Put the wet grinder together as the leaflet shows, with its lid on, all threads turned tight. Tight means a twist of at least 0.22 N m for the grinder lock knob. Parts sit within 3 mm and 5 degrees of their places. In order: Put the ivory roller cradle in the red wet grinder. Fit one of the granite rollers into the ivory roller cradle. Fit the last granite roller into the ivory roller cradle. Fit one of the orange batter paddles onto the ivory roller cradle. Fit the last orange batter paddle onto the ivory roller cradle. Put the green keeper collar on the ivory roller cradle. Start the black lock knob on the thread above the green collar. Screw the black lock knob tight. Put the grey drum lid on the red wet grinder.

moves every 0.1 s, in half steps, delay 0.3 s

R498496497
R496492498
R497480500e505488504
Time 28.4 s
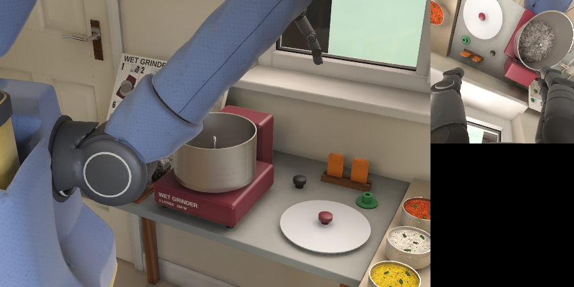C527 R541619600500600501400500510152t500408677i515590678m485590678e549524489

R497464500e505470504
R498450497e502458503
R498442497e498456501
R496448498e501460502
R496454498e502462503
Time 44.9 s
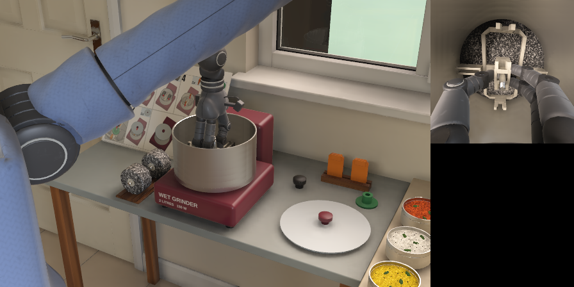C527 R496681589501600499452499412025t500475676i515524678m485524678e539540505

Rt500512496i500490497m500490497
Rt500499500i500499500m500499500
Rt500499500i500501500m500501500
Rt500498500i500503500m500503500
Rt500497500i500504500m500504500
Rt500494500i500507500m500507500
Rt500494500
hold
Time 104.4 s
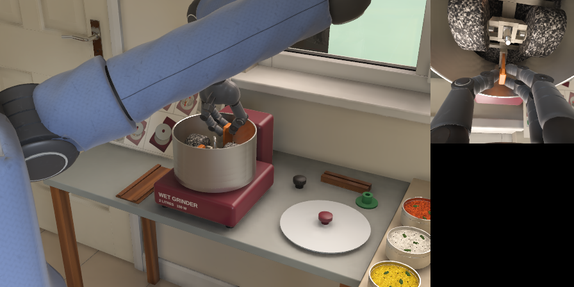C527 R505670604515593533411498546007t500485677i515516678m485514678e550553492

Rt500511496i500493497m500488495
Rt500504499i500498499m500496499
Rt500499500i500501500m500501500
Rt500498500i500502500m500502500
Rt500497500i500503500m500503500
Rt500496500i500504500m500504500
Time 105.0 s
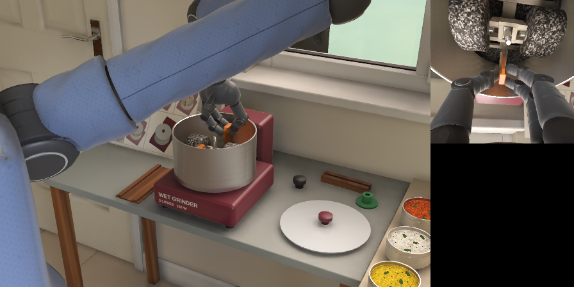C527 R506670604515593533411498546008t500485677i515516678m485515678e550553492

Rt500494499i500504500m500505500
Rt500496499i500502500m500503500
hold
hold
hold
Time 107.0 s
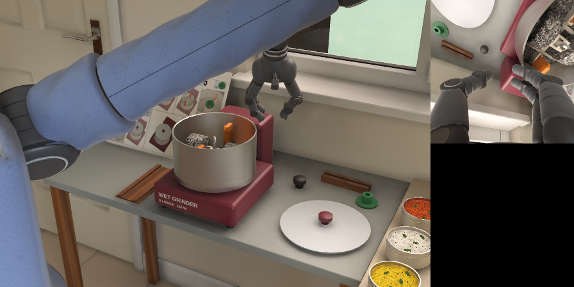C527 R538656596501597525400498508037t500469676i515529678m485530678e548540470

R593540475490472497500
R593542475489472495500
R588546479492470496500
R585550478492470496500
R584554477493472493500
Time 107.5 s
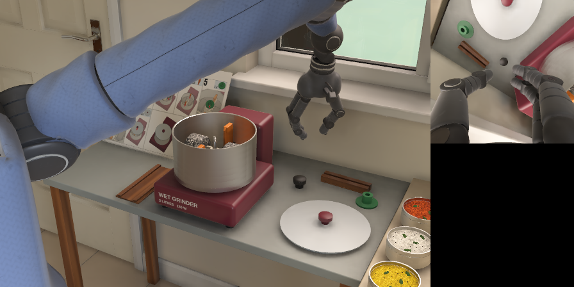C527 R565667589496599515402499481037t500469676i515529678m485530678e547539474

R581558479493472493500
R576562480493472493500
R566568482493472493500
R551566486494474492500
R530558491495482493500
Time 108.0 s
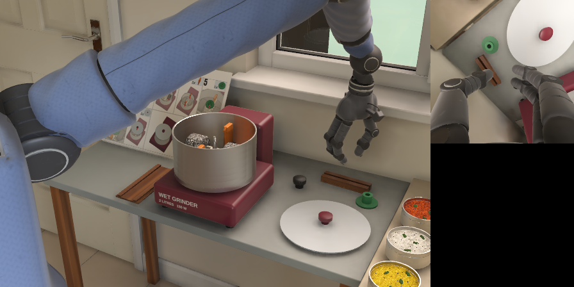C527 R588681583496600506411499455037t500469676i515529678m485530678e546543487

R514546495497488495500
R502524496
R498508497500498497500
hold
hold
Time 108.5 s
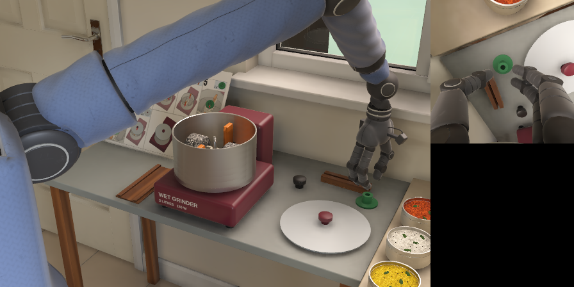C527 R601699580499600500422499438037t500469676i515529678m485530678e547551499

hold
hold
R498496501
hold
hold
hold
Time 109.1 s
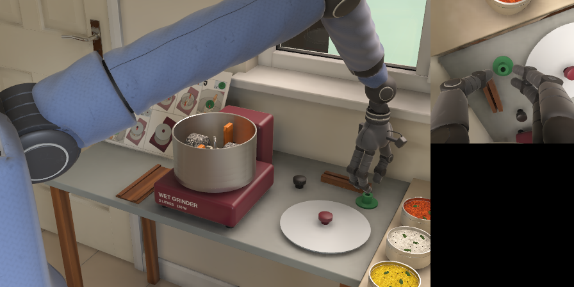C527 R601700580500600500422500437037t500469676i515529678m485530678e547552499

R498520497
R499542496
R500548497
R499536498
R498516497
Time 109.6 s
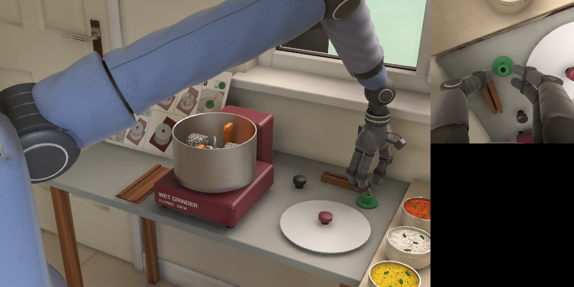C527 R600703580500600500422500437037t500469676i515529678m485530678e547553500

R498500497
hold
Rt500504500i500497500m500496500
Rt500511500i500489500m500488500
Rt500506498i500496499m500495499
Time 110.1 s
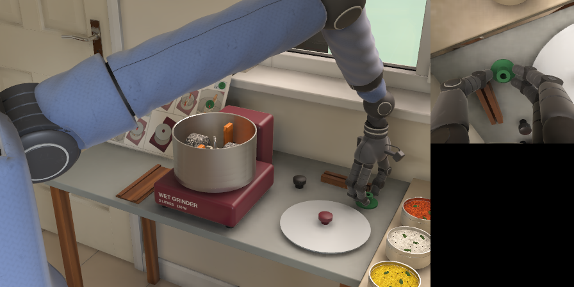C527 R601710580500600500422500437037t500469676i515529678m485530678e549558501

Rt500502500i500499500m500498500
R499496498t500504500i500496500m500496500
Rt500502501i500497501m500496501
Rt500504500i500496500m500496500
Rt500503499
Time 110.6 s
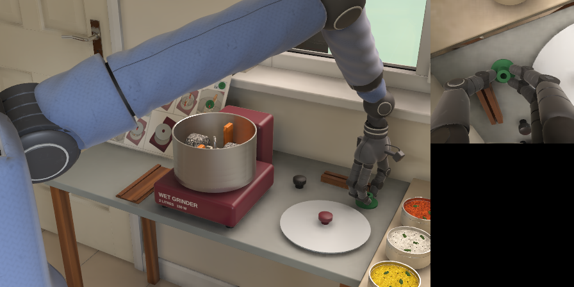C527 R601710580500600500422500437024t500476676i515524677m485523678e549558501

Rt500511496i500493497m500492497
Rt500517492i500487495m500486494
Rt500515494i500488496m500487495
Rt500511496i500491497m500491497
hold
hold
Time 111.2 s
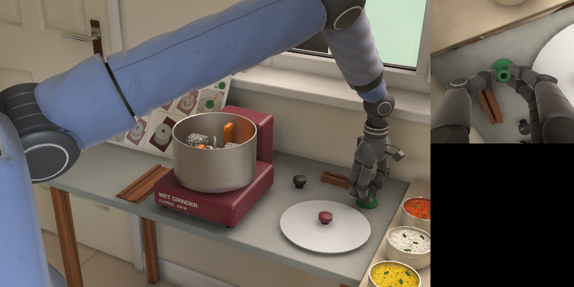C527 R601710580500600500422500437016t500481675i515520677m485519678e549558501

Rt500510496
hold
Rt500510497i500492498
R500496497
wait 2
R498496497t500509497i500493498m500493498
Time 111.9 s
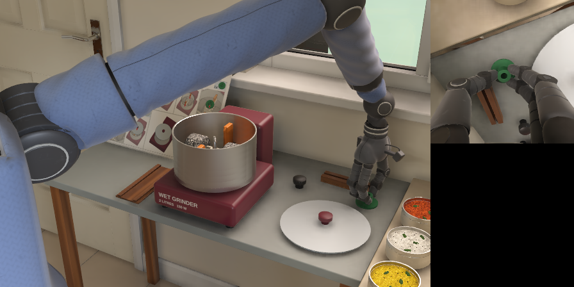C527 R601710580500600500422500437016t500481676i515520677m485519678e549558501

R498492497t500508497
R496470498501498502500i500494498e502504499
R494442499501496502500t500507497m500494498e497486492
R483416500500492500500e490464490
R468402501500490500500
R454402504500488500500t500508497m500493498
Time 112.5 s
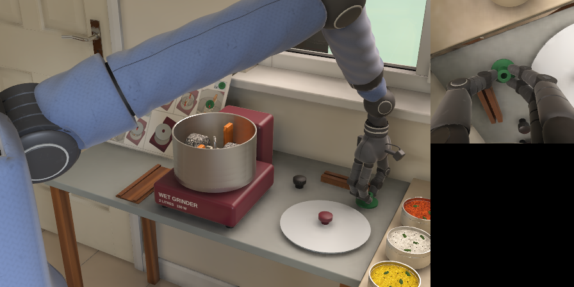C527 R601708580500600500423500436016t500481676i515520678m485519678e549557500

R442406502500488500500t500510496i500492497m500492497
R432416505498488501500t500511496i500491497m500491497
R425422505498488501500t500512496m500490497
R419430507500488503500i500490497
R413436506500488503500
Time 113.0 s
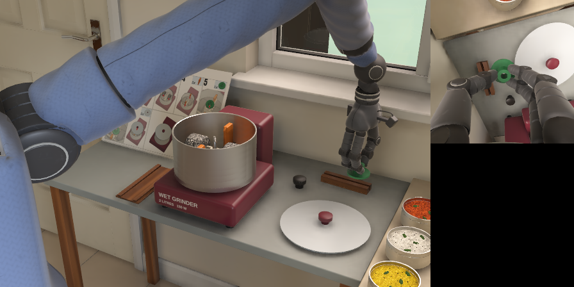C527 R591684581501600501429501429016t500480676i515520678m485519678e543540493

R409442506498488501500i500491497
R407444508498488501500
R404450507500488503500t500510496i500492497m500492497
R401454507501488502500t500509496
R401460507500488503500i500493497
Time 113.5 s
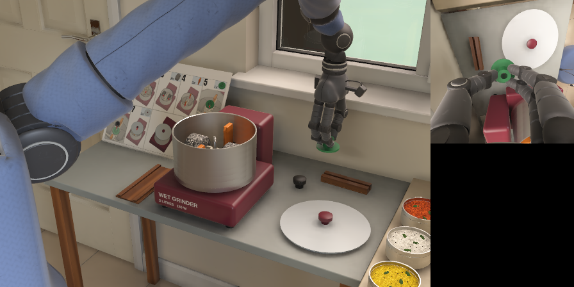C527 R569666583501600500438501422016t500481676i515520678m485519678e536525488

R400462508500488503500t500509497i500493498
R395468509500488503500
R396472506500488503500t500511496i500491497m500491497
R396476506498488501500
R397482507500490500500i500492497
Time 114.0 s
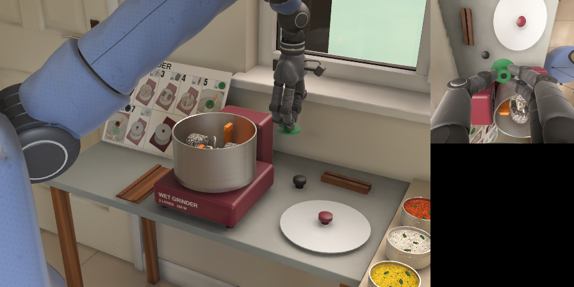C527 R543655586501600500447501415016t500481676i515520677m485519678e530517485

R394492510501488502500t500510496m500492497
R397500507500488503500
R405514504500490503500t500508497i500494498m500493498
R421528503500490503500t500509496i500493497m500492497
R448538503501492502500t500510496i500492497
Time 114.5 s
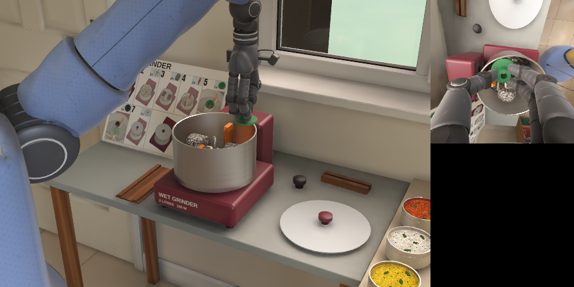C527 R514650588501600500457501410016t500481676i515520678m485519678e527513489

R476538500501494502500t500509497i500493498m500493497
R492524496
Rt500508497i500494498
R498496497m500493498
hold
